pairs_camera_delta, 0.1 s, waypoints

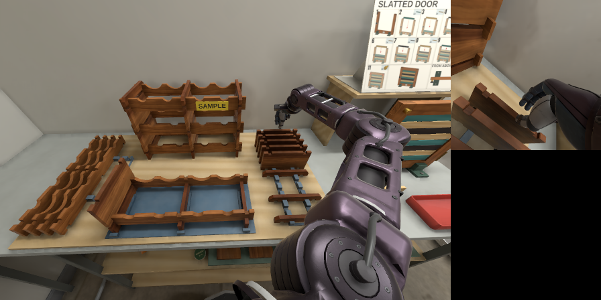R 244 -117 732, 0 74 67, -4 -67 74, 16, tips 12 25 104, 20 53 105, 5 54 105, -8 34 55, -18 33 50. Base. Head -42 42. Camera 1353, 0 -74 -67

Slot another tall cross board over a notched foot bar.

position x=+0 y=+3 z=+3 rotation rx=+0.2 ry=+0.0 rz=+0.0 grip=-1 thumb thumb_x=+0 thumb_y=+0 thumb_z=+0 index index_x=+0 index_y=+0 index_z=+0 middle middle_x=+0 middle_y=+0 middle_z=+0 ring ring_x=+0 ring_y=+0 ring_z=+0 little little_x=+0 little_y=+0 little_z=-1 | base forward=+0 left=+0 turn_left=+0.0 | head pan=+0.5 tilt=+0.1
